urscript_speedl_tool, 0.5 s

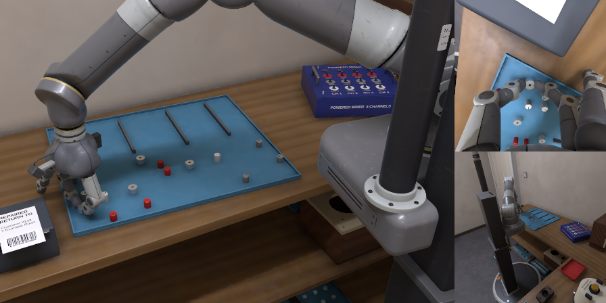R -313 717 892, -4 100 3, -76 -5 65, 15, tips 0 -21 176, 30 106 171, 0 17 177, -30 107 170. Base. Camera 1549, 0 55 84, 100 0 0

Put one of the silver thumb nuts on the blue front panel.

speedl(in_tool([-0.151, -0.028, -0.062, 0.01, -0.02, 0.29]), a=5)
rq_move(255)
set_thumb([0.000, 0.000, 0.000])
set_index([0.000, -0.011, 0.006])
set_middle([0.000, 0.000, 0.000])
set_ring([0.000, -0.013, 0.005])
set_base([0.000, 0.000, 0.000])
